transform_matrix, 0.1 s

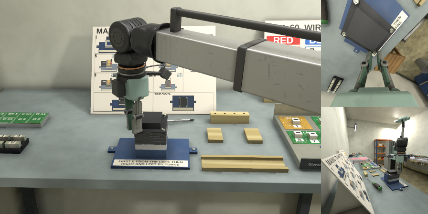R 682 -487 104, 0 0 -100, -60 80 0, 13. Base. Camera 566 285 505, 6 -91 -41, -100 -6 -2
matrix: -0.799 -0.601 0.001 0.682 -0.601 0.799 0.002 -0.487 -0.001 0.001 -1.000 0.104; gripper: 0.013
base: 0.000 0.000 0.000

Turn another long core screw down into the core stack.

matrix: -0.238 -0.971 0.000 0.677 -0.971 0.238 0.002 -0.483 -0.001 0.001 -1.000 0.104
